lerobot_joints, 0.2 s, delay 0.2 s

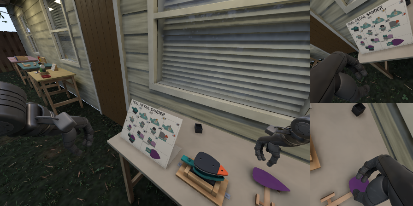R joints 105 81 -103 96 86 -70 19, 436 -469 167, -28 3 -96, 96 -5 -29, 22, tips 15 26 123, 23 62 124, 6 63 124, -10 40 65, -22 39 59. L joints 115 68 -82 133 85 -84 56, 371 221 323, 0 0 -100, -98 18 0, 19, tips 15 -30 124, 24 -63 125, 7 -64 125, -10 -41 66, -21 -39 60. Torso joints 296. Base. Camera 102 -2 616, 89 -1 -46, -1 -100 0
{"right_j1.pos": 104.8, "right_j2.pos": 80.6, "right_j3.pos": -102.8, "right_j4.pos": 95.8, "right_j5.pos": 86.2, "right_j6.pos": -69.8, "right_j7.pos": 19.3, "right_grip.pos": 22, "right_thumb_x.pos": 15.4, "right_thumb_y.pos": 26.1, "right_thumb_z.pos": 123.5, "right_index_x.pos": 23.4, "right_index_y.pos": 62.5, "right_index_z.pos": 124.4, "right_middle_x.pos": 6.1, "right_middle_y.pos": 62.9, "right_middle_z.pos": 124.2, "right_ring_x.pos": -9.7, "right_ring_y.pos": 40.5, "right_ring_z.pos": 65.0, "right_little_x.pos": -21.5, "right_little_y.pos": 39.0, "right_little_z.pos": 58.6, "left_j1.pos": 115.0, "left_j2.pos": 68.0, "left_j3.pos": -82.0, "left_j4.pos": 133.0, "left_j5.pos": 85.4, "left_j6.pos": -84.5, "left_j7.pos": 56.3, "left_grip.pos": 20, "left_thumb_x.pos": 15.2, "left_thumb_y.pos": -29.6, "left_thumb_z.pos": 124.3, "left_index_x.pos": 23.9, "left_index_y.pos": -63.2, "left_index_z.pos": 124.9, "left_middle_x.pos": 6.6, "left_middle_y.pos": -63.9, "left_middle_z.pos": 124.8, "left_ring_x.pos": -10.2, "left_ring_y.pos": -40.7, "left_ring_z.pos": 66.3, "left_little_x.pos": -21.4, "left_little_y.pos": -39.2, "left_little_z.pos": 59.6, "t1.pos": 295.6, "forward.pos": 0.0, "left.pos": 0.0, "turn_left.pos": 0.0}

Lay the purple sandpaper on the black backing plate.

{"right_j1.pos": 100.6, "right_j2.pos": 73.5, "right_j3.pos": -106.3, "right_j4.pos": 76.2, "right_j5.pos": 90.0, "right_j6.pos": -70.7, "right_j7.pos": 22.7, "right_grip.pos": 5, "right_thumb_x.pos": 15.5, "right_thumb_y.pos": 35.3, "right_thumb_z.pos": 122.3, "right_index_x.pos": 23.1, "right_index_y.pos": 61.0, "right_index_z.pos": 124.7, "right_middle_x.pos": 6.1, "right_middle_y.pos": 61.6, "right_middle_z.pos": 124.1, "right_ring_x.pos": -10.1, "right_ring_y.pos": 40.4, "right_ring_z.pos": 64.5, "right_little_x.pos": -21.0, "right_little_y.pos": 39.8, "right_little_z.pos": 58.1, "left_j1.pos": 115.1, "left_j2.pos": 67.9, "left_j3.pos": -81.9, "left_j4.pos": 132.9, "left_j5.pos": 85.5, "left_j6.pos": -84.6, "left_j7.pos": 56.3, "left_grip.pos": 20, "left_thumb_x.pos": 15.3, "left_thumb_y.pos": -29.4, "left_thumb_z.pos": 124.4, "left_index_x.pos": 23.7, "left_index_y.pos": -63.8, "left_index_z.pos": 125.5, "left_middle_x.pos": 6.6, "left_middle_y.pos": -63.9, "left_middle_z.pos": 124.7, "left_ring_x.pos": -10.3, "left_ring_y.pos": -40.9, "left_ring_z.pos": 66.3, "left_little_x.pos": -20.8, "left_little_y.pos": -38.8, "left_little_z.pos": 59.3, "t1.pos": 295.2, "forward.pos": 0.1, "left.pos": 0.0, "turn_left.pos": 0.0}
